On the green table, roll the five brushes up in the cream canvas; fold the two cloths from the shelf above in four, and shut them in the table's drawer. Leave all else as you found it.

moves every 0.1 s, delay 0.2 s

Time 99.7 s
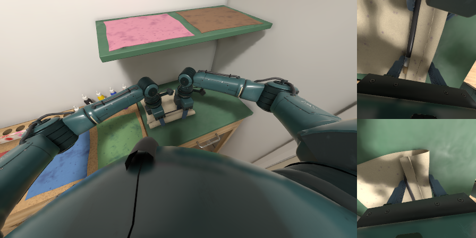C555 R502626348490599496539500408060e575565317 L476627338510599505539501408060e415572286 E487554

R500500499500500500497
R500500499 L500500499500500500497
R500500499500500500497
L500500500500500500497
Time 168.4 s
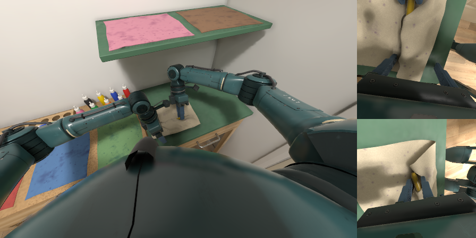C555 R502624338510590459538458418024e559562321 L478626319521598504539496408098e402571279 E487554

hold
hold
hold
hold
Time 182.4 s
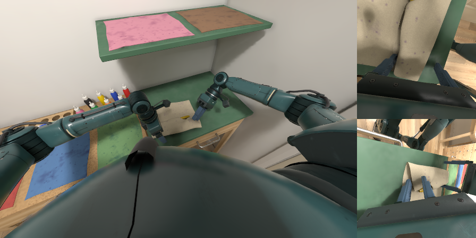C555 R520623335447571453447429453027e596568305 L478626319521598504539496408098e402571279 E487554

hold
hold
L500502499
hold
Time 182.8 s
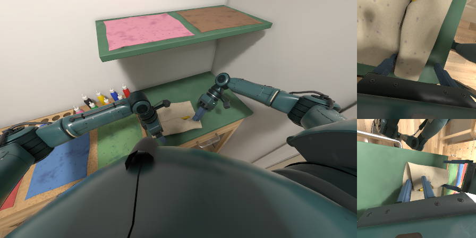C555 R520623335446571454447429454027e597568304 L478626319521598504539496408098e402571279 E487554

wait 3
R499500500
R498500499
R497500498
R497500497500500500494
hold
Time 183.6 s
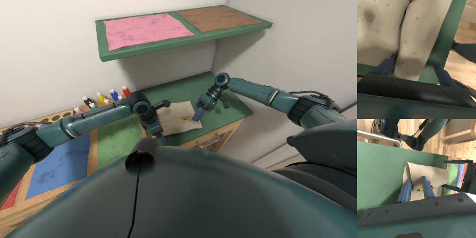C555 R519623335447571454447429453027e597568304 L478626319521598504539496408098e402571279 E487554

R500501501
R502502502500500500495
R502502502
R502503501500500500495
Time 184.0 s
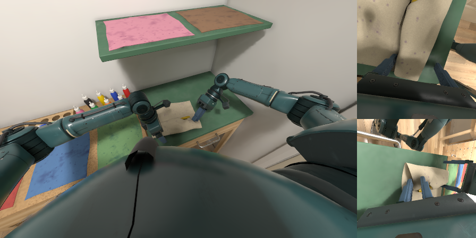C555 R519623334447571454447429453016e597568304 L478626319521598504539496408098e402571279 E487554

R502503502
R502503502500500500497
R501502502
R501502501500500500497
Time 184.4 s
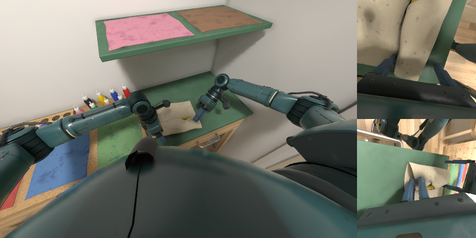C555 R520624335447571453447429453006e596569304 L478626319521598504539496408098e402571279 E487554

hold
hold
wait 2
R501496501500500499508
R501493501501501499514
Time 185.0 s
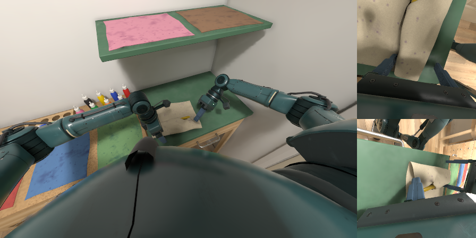C555 R520625335447571453447429453000e596569304 L478626319521598504539496408098e402571279 E487554

R499491500502502496500
R497491499504504493510
R494493498506505490500
R492497498507506488505
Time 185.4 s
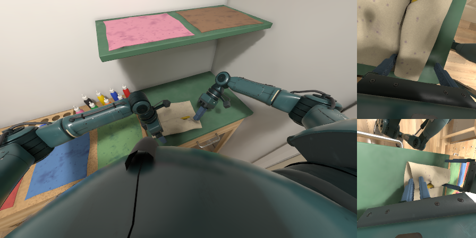C555 R520622335449574456443432453018e597567304 L478626319521598504539496408098e402571279 E487554

R492499497507507487500
R492499497508508487505
R492499497508507487500
R492498497507507487505
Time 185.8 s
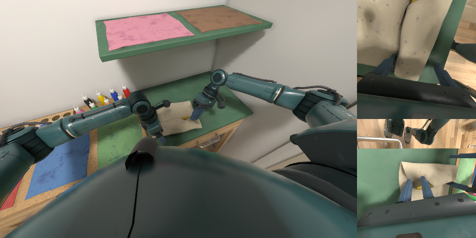C555 R517620334461587471426452453029e598563305 L478626319521598504539496408098e402571279 E487554

R492498497507507486500
R492498497508507486504
R492498497508507487500e486493512
R493498496507507487505
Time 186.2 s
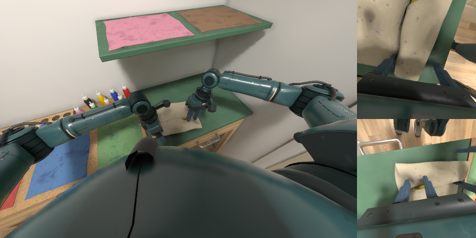C555 R513619333477596485414473457038e594561309 L478626319521598504539496408098e402571279 E487554

R494497497507507488500
R494498498507507488500
R495498498506505491500
R496499498503503494500
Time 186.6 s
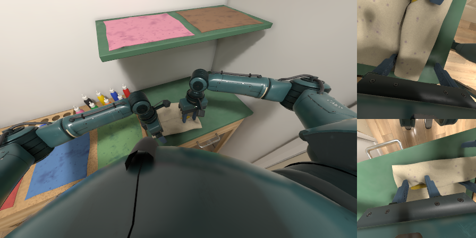C555 R511618332494600497407494465043e587560314 L478626319521598504539496408098e402571279 E487554

R498499499501502497500
hold
hold
hold
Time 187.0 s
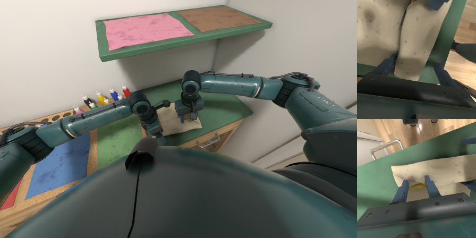C555 R510618331500600500405500468043e583559316 L478626319521598504539496408098e402571279 E487554

R500502500
R499504499
R498505499500499500500
R498506499
R498506499
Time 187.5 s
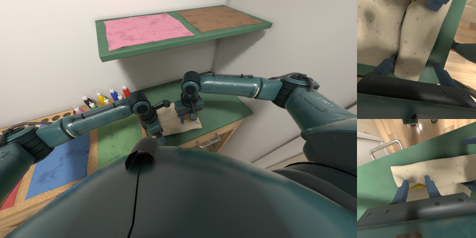C555 R509619331500600500406500467043e583560316 L478626319521598504539496408098e402571279 E487554

R498505499
R499504499
R500504500
R500503500
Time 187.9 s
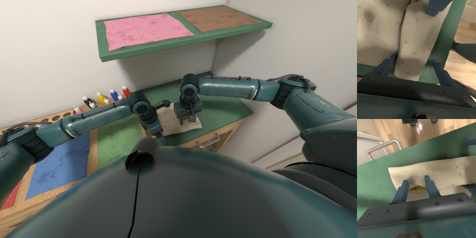C555 R509621330500600500406500467043e582561316 L478626319521598504539496408098e402571279 E487554

R500503500
R500503500
R500503501
R500503500
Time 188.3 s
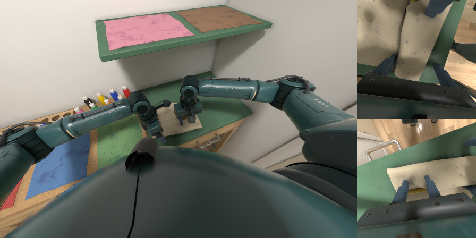C555 R509622330500600500406500467043e582562316 L478626319521598504539496408098e402571279 E487554

R500503500
R500502500
R500503500
R500500500
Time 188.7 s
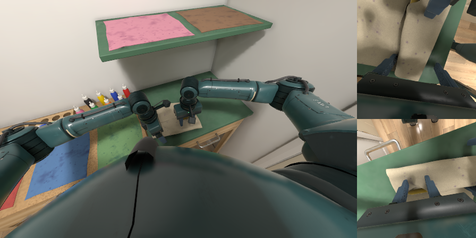C555 R509623331500600500406500467043e582562315 L478626319521598504539496408098e402571279 E487554

hold
hold
hold
hold
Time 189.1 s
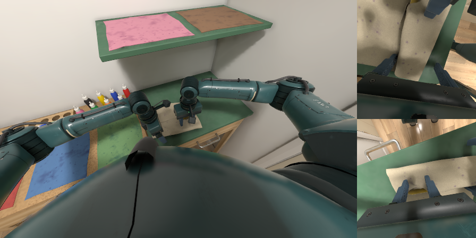C555 R509623330500600500406500467043e582562315 L478626319521598504539496408098e402571279 E487554

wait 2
R500501500
R500502500
hold
R500502500500500500495
hold
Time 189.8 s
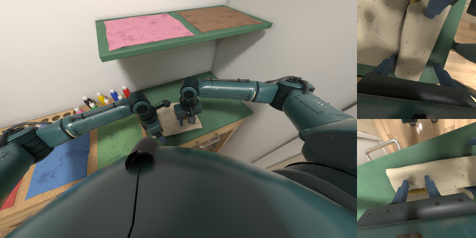C555 R509623330500600500406500467043e582562315 L478626319521598504539496408098e402571279 E487554

hold
hold
R501502500500500500495
hold
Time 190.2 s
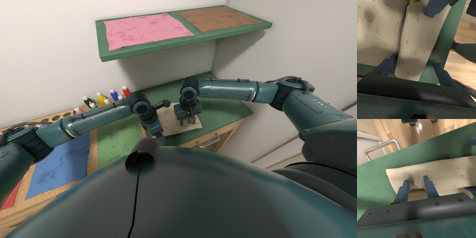C555 R508623331500600500406500467038e582562315 L478626319521598504539496408098e402571279 E487554

R501502500500500500495
hold
R501502500500500499497
hold
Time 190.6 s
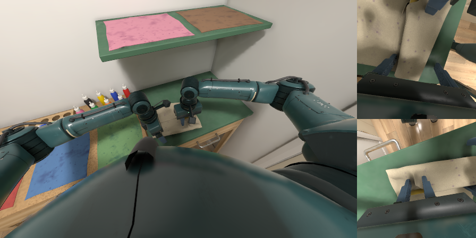C555 R509623331499600500406499467028e583562315 L478626319521598504539496408098e402571279 E487554

R500502500500500500496
hold
R501502500500500500495
hold
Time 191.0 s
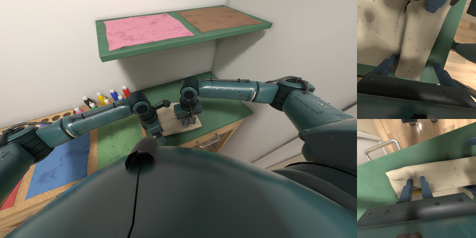C555 R509623330499600500406500467022e582562315 L478626319521598504539496408098e402571279 E487554

hold
hold
R501502500500500499495
hold
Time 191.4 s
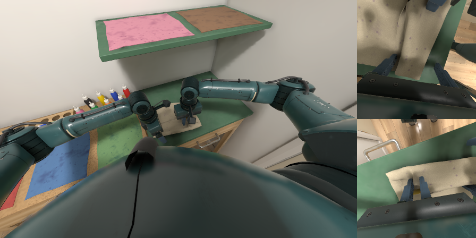C555 R509623330499600500406499467017e583562315 L478626319521598504539496408098e402571279 E487554

R501502501500500500497
hold
R501502500500500500497
hold
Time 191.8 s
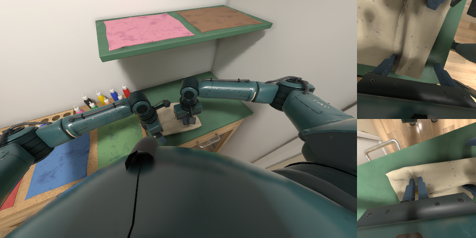C555 R509623331499600500406499467009e583562315 L478626319521598504539496408098e402571279 E487554

R501503500500500499497
hold
R501502501
L500503500
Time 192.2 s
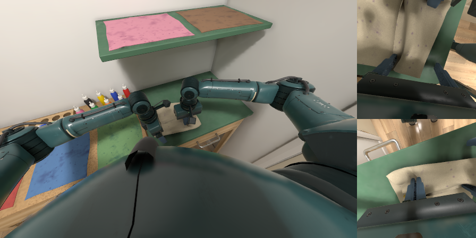C555 R508623330499600501406500466002e582562315 L478626319521598504539496408098e402571279 E487554

hold
R501502500500501500504
L500502499
hold
hold
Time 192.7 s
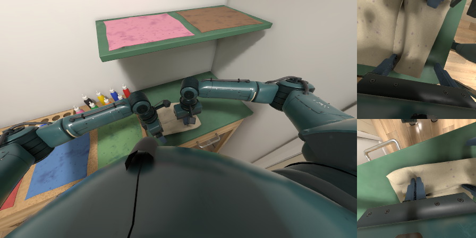C555 R508623330499600500406500467002e582562315 L478626320521598505539496408098e402571279 E487554

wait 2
R501501500
R500500500
R499498500
R498496500
R497494501
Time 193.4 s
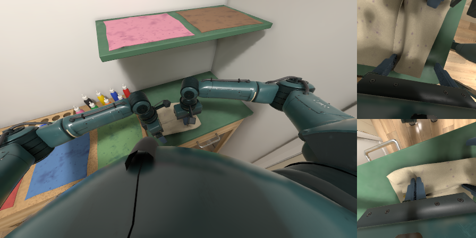C555 R508623330499600500406500467002e582562315 L478626319521598504539496408098e402571279 E487554

R496492501
R496491500
R495490500
R495490500
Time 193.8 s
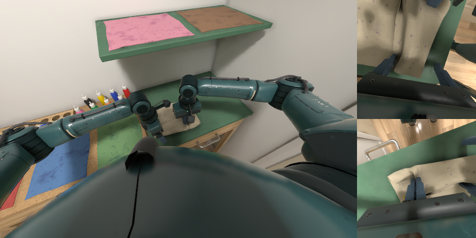C555 R507621330500600500405500467002e581562316 L478626319521598504539496408098e402571279 E487554

R495490500
R495490500
R496490501
R497493501
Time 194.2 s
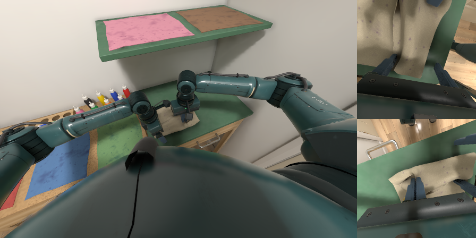C555 R505617330500600500406500467002e580560317 L478626319521598504539496408098e402571279 E487554

R498496500
R499498500
hold
hold
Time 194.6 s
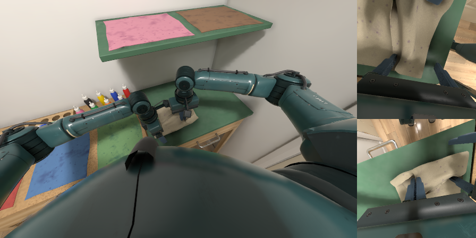C555 R504613330500600501405500467002e578559318 L478626319521598504539496408098e402571279 E487554

hold
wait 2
R501502500499499500490
R501504500
R503506500500500500500
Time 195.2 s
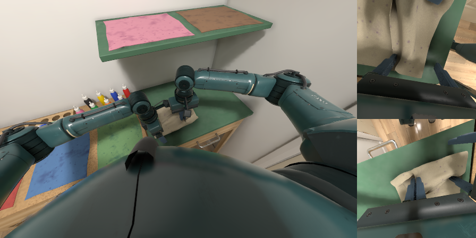C555 R504613330500600500406500467002e578559318 L478626319521598504539496408098e402571279 E487554

R504508500
R504509501
R504510501
R505510501
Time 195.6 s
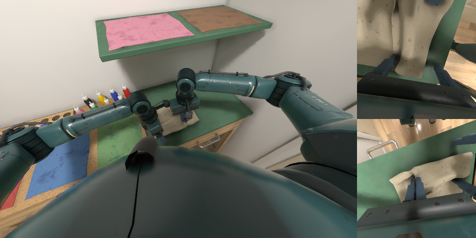C555 R505617330500600500406500467002e580560317 L478626319521598504539496408098e402571279 E487554

R505511500500500500510
R504510500500500500505
R503508501500500500508
R502504501
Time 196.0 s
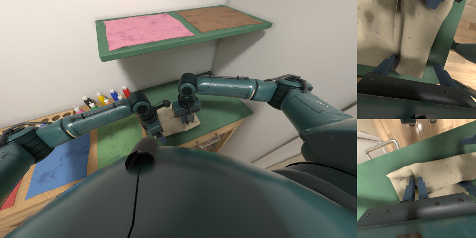C555 R507621331500600500406500467012e581562316 L478626319521598504539496408098e402571279 E487554

R502502500500500500523
R501499500
R500496500500500500507
R499491501
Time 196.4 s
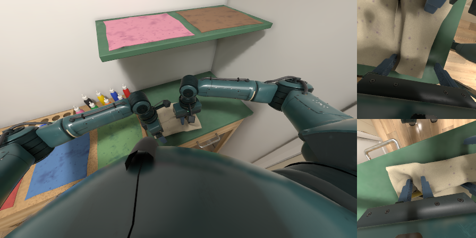C555 R508622331500600500406500467028e582562315 L478626319521598504539496408098e402571279 E487554

R499488502
R499487503500499500500
R499488503500497500500
R500491503499493500500
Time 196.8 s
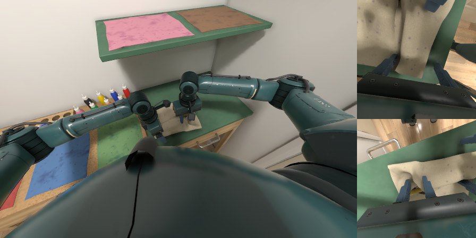C555 R508618331499600500406499467031e582561316 L478626319521598504539496408098e402571279 E487554

R500494504499490501500
R500497504498487502500
R499499504498484502500e501493502
R500500505498483502500e500494502
